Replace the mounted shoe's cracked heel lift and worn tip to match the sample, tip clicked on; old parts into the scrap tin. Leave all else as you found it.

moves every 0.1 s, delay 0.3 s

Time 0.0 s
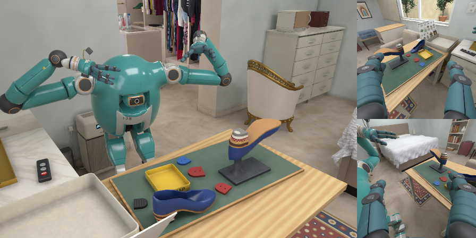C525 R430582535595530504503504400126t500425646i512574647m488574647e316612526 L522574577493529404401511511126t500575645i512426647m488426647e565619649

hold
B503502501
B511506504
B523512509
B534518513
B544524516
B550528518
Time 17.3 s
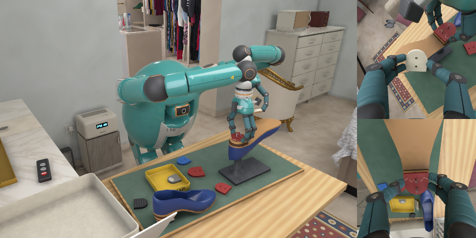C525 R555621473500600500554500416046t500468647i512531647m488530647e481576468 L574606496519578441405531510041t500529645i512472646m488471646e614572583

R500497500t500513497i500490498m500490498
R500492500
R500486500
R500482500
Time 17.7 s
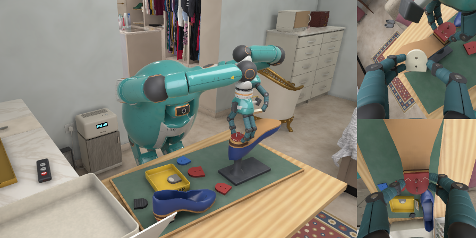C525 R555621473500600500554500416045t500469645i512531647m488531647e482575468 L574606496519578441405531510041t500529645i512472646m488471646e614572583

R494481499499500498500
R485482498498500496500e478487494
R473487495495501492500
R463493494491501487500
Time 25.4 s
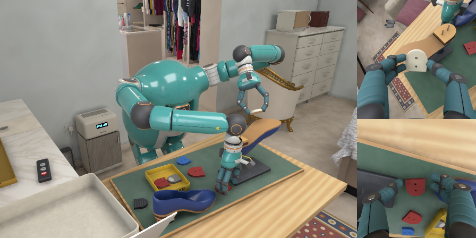C525 R544658447500600500437500423057t500462646i512536647m488536647e470596459 L574606496519578441405531510041t500529645i512472646m488471646e614571584

R495506506
R496508503499500500500
R499508501
R500507501
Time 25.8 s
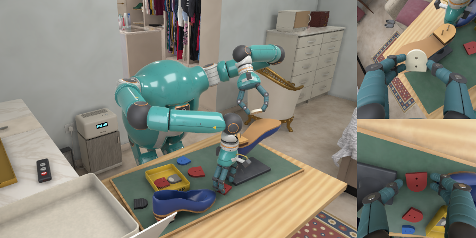C525 R541659451499600500437499423057t500462646i512536647m488536647e467596458 L574606496519578441405531510041t500529645i512472646m488471646e614571584

hold
R500502500
hold
hold
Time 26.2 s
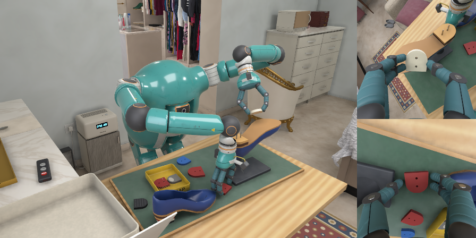C525 R540662452499600499437499423057t500462646i512536647m488536647e467597457 L574606496519578441405531510041t500529645i512472646m488471646e614571584

R500502500t500509500i500491500m500491500
R500503500501500500500t500512500i500488500m500488500
Rt500512500i500488500m500488500
Rt500502499i500499499m500500499
Rt500505498i500498499m500498499
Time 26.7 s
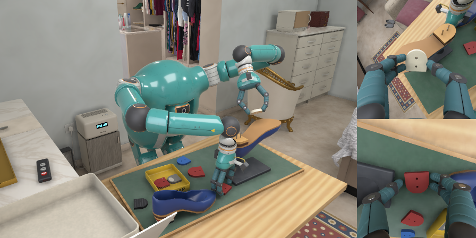C525 R540662452500600499437499423054t500463646i512535647m488534647e467598457 L574606496519578441405531510041t500529645i512472646m488471646e614571584

Rt500509497i500496498m500496498
R500498498e501493501
R501491496e503493501
R507483491t500508499i500495499m500495499e507492503
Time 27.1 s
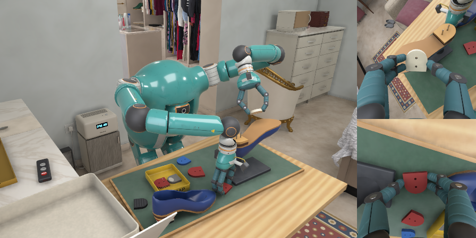C525 R541662452500600500437500422047t500466646i512530647m488530647e467598457 L574606496519578441405531510041t500529645i512472646m488471646e614571584

R511478488
R511466488i500494499m500494499
R508458491
R504451495498497499500
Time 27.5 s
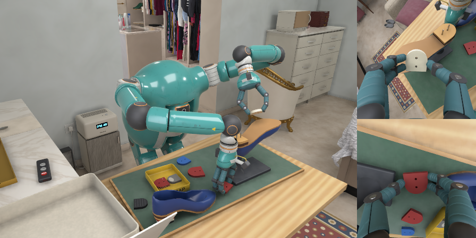C525 R542659450499600500437500423046t500467645i512530646m488530646e468596458 L574606496519579441405531510041t500529645i512472646m488471646e614571584

R501449500496493496500
R499451504490487491500e479474498
R499453506485481486500e468473496
R501456509482475486500
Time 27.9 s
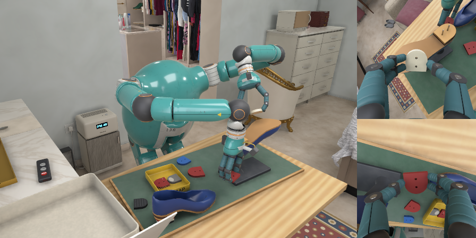C525 R545639446501600498439499421046t500467645i512530646m488530646e471586460 L574606496519578441405531510041t500529645i512472646m488471646e614571584

R502460513482472489500
R506461518486469495500
R508466523490467503500
R512475529495467510500
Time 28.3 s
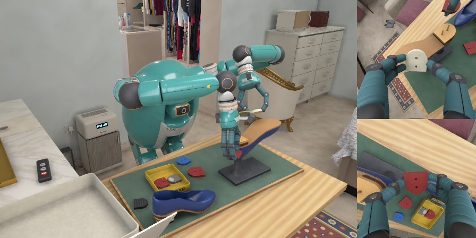C525 R546622448520596482460491409046t500467645i512530646m488530646e461578459 L574606496519579441405531510041t500529645i512472646m488471646e614571584

R513486532500468515500
R513498531505472518500
R512506527508477520500
R510512521508482518500
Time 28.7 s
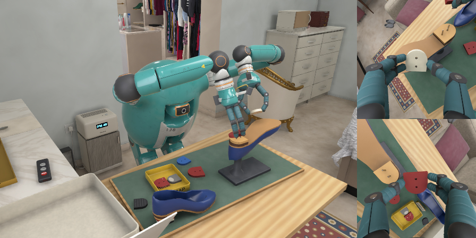C525 R549607457529593479506476403046t500467645i512530646m488530646e461572461 L574606496519578441405531510041t500529645i512472646m488471646e614571584

R508515516507486514500
R504513509505491508500
R501509504502495503500
R500506501e501500500
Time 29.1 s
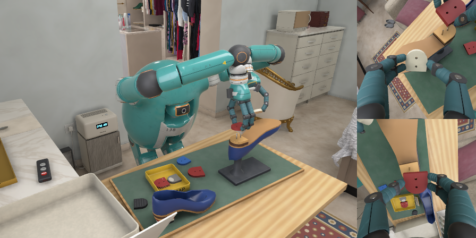C525 R554608470508600495545492411046t500467645i512530646m488530646e478572468 L574606496519579441405531510041t500529645i512472646m488471646e614571584

R500503501500499500500e501497501
hold
Lm500511497
R500499499500500500500
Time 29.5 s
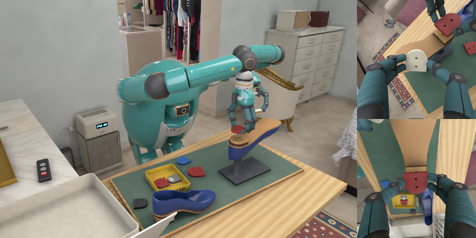C525 R554613472500600500554500416046t500467645i512530646m488530646e482573470 L574606496519579441405531510041t500529645i512472646m488471646e614571584

hold
hold
hold
R501502500500501500500
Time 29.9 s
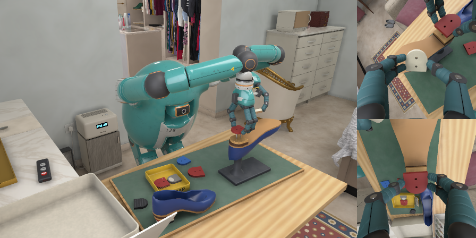C525 R554613472500600500554500416046t500467645i512530646m488530646e482573470 L574606496519578441405531510041t500529645i512472646m488471646e614571584

R501503500
R501503500500501500500
R500503500
R500503500
R500503499
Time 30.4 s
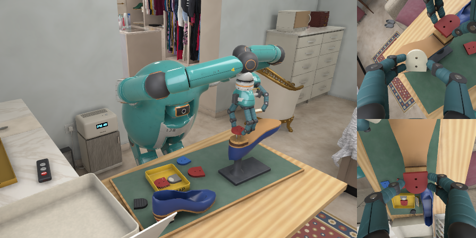C525 R555614472500600500553500415046t500467645i512530646m488530646e483573470 L574606496519578441405531510041t500529645i512472646m488471646e614571584

R500503500
R500503500
R500504500
R500505500
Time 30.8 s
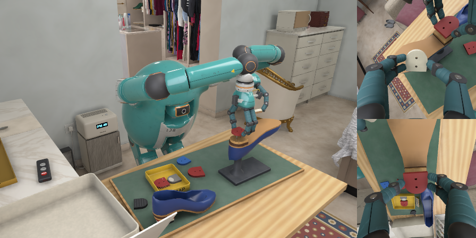C525 R555615472500600500553500415046t500467645i512530646m488530646e483574469 L574606496519578441405531510041t500529645i512472646m488471646e614571584

R500506500
R500506500
R500506500
R500505500
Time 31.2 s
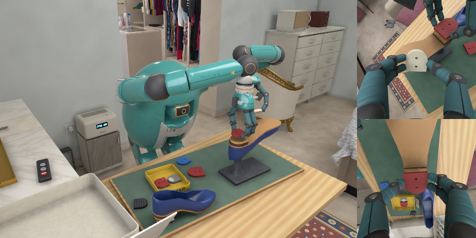C525 R555617472500600500553500415046t500467645i512530646m488530646e482575469 L574606496519578441405531510041t500529645i512472646m488471646e614571584

R500505500
R500506500
hold
hold
